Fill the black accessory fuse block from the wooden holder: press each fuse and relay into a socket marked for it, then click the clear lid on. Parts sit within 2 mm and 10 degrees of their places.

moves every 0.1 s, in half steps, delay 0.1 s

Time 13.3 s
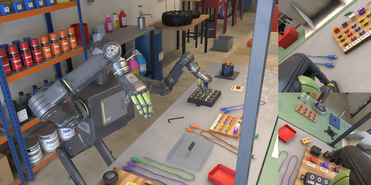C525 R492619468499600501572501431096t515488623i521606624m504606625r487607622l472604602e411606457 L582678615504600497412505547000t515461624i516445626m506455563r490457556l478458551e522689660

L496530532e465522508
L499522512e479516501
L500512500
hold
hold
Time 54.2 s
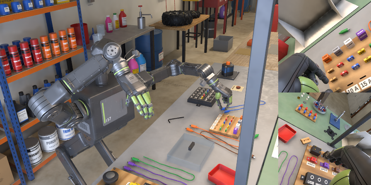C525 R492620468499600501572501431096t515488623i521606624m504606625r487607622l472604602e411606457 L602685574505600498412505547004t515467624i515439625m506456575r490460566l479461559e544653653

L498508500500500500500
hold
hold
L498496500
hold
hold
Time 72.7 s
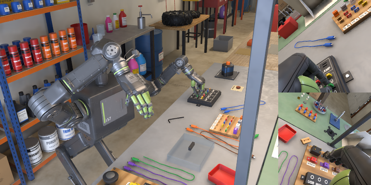C525 R492619468500600501572501431096t515488623i521606624m504606625r487607622l472604602e411606457 L577686625503600498411504546000t515461624i516445625m507455563r490458556l478458551e510692665

L496500499496496489500
L496502499498496491500
L498502500
L500506500
L500508498
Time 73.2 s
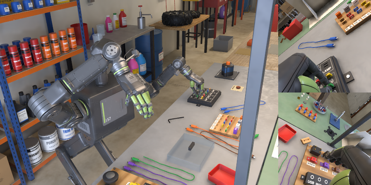C525 R492619468500600501572501431096t515488623i521606624m504606625r487607622l472604602e411606457 L576687625509599496411510544000t515461624i516445625m507455563r490458556l478458551e506695664

hold
hold
L498504500502500507500t502488496i502512495l501500501
L498508501504500509500t504478490i504522489m500501501r500500501
L498510501504500511500t505468483i506531482
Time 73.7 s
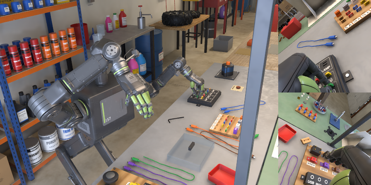C525 R492619468500600501572501431096t515488623i521606624m504606625r487607622l472604602e411606457 L576688625506600497410507544000t515460624i516446625m507455563r490458556l478458551e507694664

L498510500504500509500i506531482r500499500
L498514500m500499499
L498516501503500505500i506531482r500499499
L496518501t505470484
L498520501
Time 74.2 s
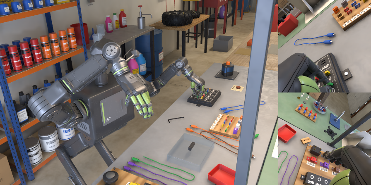C525 R492619468500600501572501431096t515488623i521606624m504606625r487607622l472604602e411606457 L576689625503600499410503544000t515458623i516445625m507455563r490457556l479458551e508693664

L498520501
hold
hold
hold
L498510500500502500500t502484494i503517493
L500504498499502498500t500501500i500501500
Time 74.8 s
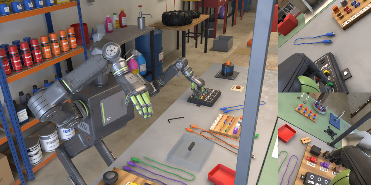C525 R492619468500600501572501431096t515488623i521606624m504606625r487607622l472604602e411606457 L576690625503600499410503544000t515459623i516445625m507455563r490457556l479458551e507694664

L500500498t500502500i500498500
L500498498500500500500t500504500i499496500
L501496496
L499494496i500498500
L499488498t500502500m500500502r500501501l500501501
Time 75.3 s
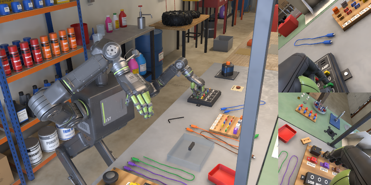C525 R492619468499600501572501431096t515488623i521606624m504606625r487607622l472604602e411606457 L577689625504600498411505544000t514463624i516441625m507455563r490457556l479458551e508694664

L499480498t501503500i500499500m500499504r500500503l500502504
L504462491m500501505r500501504l500501503
L511448478t500502501i499499500m499502507r500501503l501502504
L526448451r500503504l501502503
L540460425i500499500m500501504r500502504l501501503
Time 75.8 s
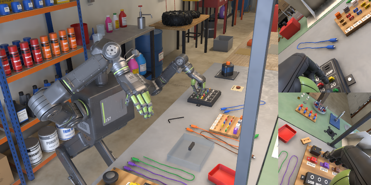C525 R492619468500600501572501431096t515488623i521606624m504606625r487607622l472604602e411606457 L578681622504600498411505544003t515466624i516440625m506456570r490458561l479461556e517686664

L548472411t500501500m500500502r500502503
L551484407500502498500m500500502r500500502l500500502e560432490
L551492405m500500502r500500502e554430488
L551496405l500500501e554428482
L551498405498502500500e553426476
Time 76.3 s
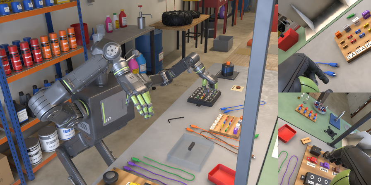C525 R492619468499600501572501431096t515488623i521606624m504606625r487607622l472604602e411606457 L590676600504600498411504546004t515467624i516439625m506457573r490460565l479462559e530672662

L551504407
L551514407
L548520413499502498500
L534534434
L522542460
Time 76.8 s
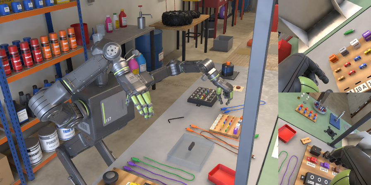C525 R492619468499600501572501431096t515488623i521606624m504606625r487607622l472604602e411606457 L605680574504600498412504547005t515467624i516439625m506457574r490460566l479461559e546649651

L510536484
L501520496
L496508499
L496500499
hold
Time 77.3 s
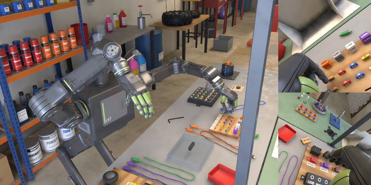C525 R492619468499600501572501431096t515488623i521606624m504606625r487607622l472604602e411606457 L607687570504600497412505547005t515467624i516439625m506457574r490460566l479461559e547648650

hold
hold
hold
L498496501
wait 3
L498504500500498500500
L498512500500498502500
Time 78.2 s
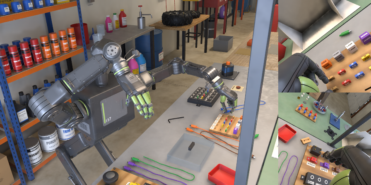C525 R492619468499600501572501431096t515488623i521606624m504606625r487607622l472604602e411606457 L607687571504600497412505547005t515467624i516439625m506457574r490460566l479461559e547649650

L498518500
L498518500
L498516500
L498512500
L498506500
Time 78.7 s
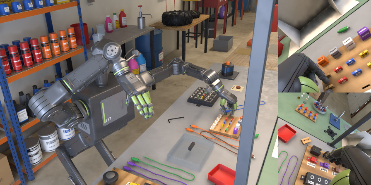C525 R492619468499600501572501431096t515488623i521606624m504606625r487607622l472604602e411606457 L607692571503600497412504547005t515467624i516439625m506457574r490460566l479461559e546649650

L498502500
L498500500
hold
Lt500495500i500504500
hold
Lt500495500i500504500
